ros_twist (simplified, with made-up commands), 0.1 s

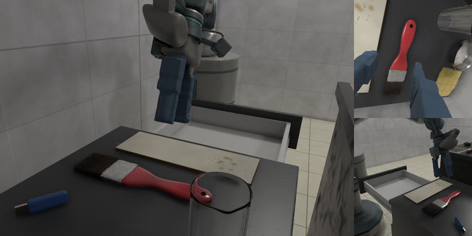R 782 398 130, 40 9 -91, 89 20 41, 60. Camera 1120 661 293, -76 -54 -36, -59 81 3

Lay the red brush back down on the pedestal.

twist: {linear: {x: 0.004, y: 0.002, z: -0.005}, angular: {x: 0.00, y: 0.00, z: 0.00}}
gripper: {position: 0.060}
